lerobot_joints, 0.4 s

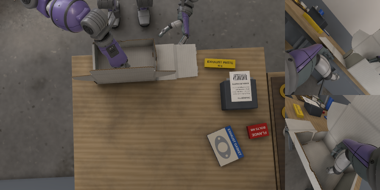R joints 65 24 -49 112 29 -82 26, 499 -7 873, 2 -1 -100, 85 52 1, 46, tips 15 16 125, 21 77 125, 4 77 125, -12 78 122. L joints -1 12 6 98 132 -27 -39, 408 182 779, 55 -83 -12, -83 -55 -3, 56, tips 15 -11 125, 21 -82 125, 4 -82 125, -12 -83 122. Torso joints 421. Base. Camera 759 74 2057, -10 0 -99, 4 100 -1
{"right_j1.pos": 64.9, "right_j2.pos": 23.6, "right_j3.pos": -49.2, "right_j4.pos": 111.8, "right_j5.pos": 29.4, "right_j6.pos": -82.1, "right_j7.pos": 26.2, "right_grip.pos": 48, "right_thumb_x.pos": 14.7, "right_thumb_y.pos": 16.3, "right_thumb_z.pos": 124.5, "right_index_x.pos": 21.3, "right_index_y.pos": 76.8, "right_index_z.pos": 125.3, "right_middle_x.pos": 4.0, "right_middle_y.pos": 77.2, "right_middle_z.pos": 125.4, "right_ring_x.pos": -12.3, "right_ring_y.pos": 78.0, "right_ring_z.pos": 121.6, "left_j1.pos": -1.0, "left_j2.pos": 11.6, "left_j3.pos": 6.3, "left_j4.pos": 98.4, "left_j5.pos": 132.3, "left_j6.pos": -27.3, "left_j7.pos": -38.7, "left_grip.pos": 58, "left_thumb_x.pos": 15.0, "left_thumb_y.pos": -10.9, "left_thumb_z.pos": 124.6, "left_index_x.pos": 21.1, "left_index_y.pos": -81.8, "left_index_z.pos": 125.3, "left_middle_x.pos": 4.0, "left_middle_y.pos": -82.1, "left_middle_z.pos": 125.1, "left_ring_x.pos": -12.2, "left_ring_y.pos": -83.0, "left_ring_z.pos": 121.6, "t1.pos": 421.4, "forward.pos": 0.0, "left.pos": 0.0, "turn_left.pos": 0.0}

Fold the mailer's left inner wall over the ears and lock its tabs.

{"right_j1.pos": 59.7, "right_j2.pos": 22.6, "right_j3.pos": -51.3, "right_j4.pos": 106.6, "right_j5.pos": 23.4, "right_j6.pos": -75.0, "right_j7.pos": 27.7, "right_grip.pos": 48, "right_thumb_x.pos": 14.8, "right_thumb_y.pos": 16.1, "right_thumb_z.pos": 124.5, "right_index_x.pos": 21.3, "right_index_y.pos": 76.2, "right_index_z.pos": 125.3, "right_middle_x.pos": 4.0, "right_middle_y.pos": 77.7, "right_middle_z.pos": 125.3, "right_ring_x.pos": -12.3, "right_ring_y.pos": 78.1, "right_ring_z.pos": 121.6, "left_j1.pos": -1.2, "left_j2.pos": 11.8, "left_j3.pos": 6.2, "left_j4.pos": 98.6, "left_j5.pos": 132.4, "left_j6.pos": -26.9, "left_j7.pos": -38.8, "left_grip.pos": 59, "left_thumb_x.pos": 15.0, "left_thumb_y.pos": -11.2, "left_thumb_z.pos": 124.6, "left_index_x.pos": 20.3, "left_index_y.pos": -82.4, "left_index_z.pos": 125.3, "left_middle_x.pos": 4.0, "left_middle_y.pos": -81.9, "left_middle_z.pos": 125.1, "left_ring_x.pos": -12.2, "left_ring_y.pos": -82.8, "left_ring_z.pos": 121.6, "t1.pos": 421.4, "forward.pos": 0.0, "left.pos": -0.1, "turn_left.pos": 0.0}
